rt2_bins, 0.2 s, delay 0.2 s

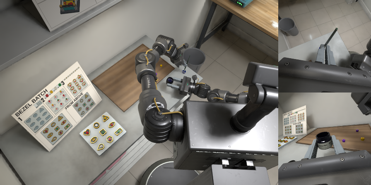R 540 139 88, 26 97 0, 97 -26 0, 42. L 676 40 100, 11 -63 -77, -98 -17 0, 5. Base. Camera -264 350 1267, 52 -2 -86, 4 -100 4

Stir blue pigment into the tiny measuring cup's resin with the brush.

0 128 128 128 128 128 128 179 131 134 128 128 128 128 255 128 128 128
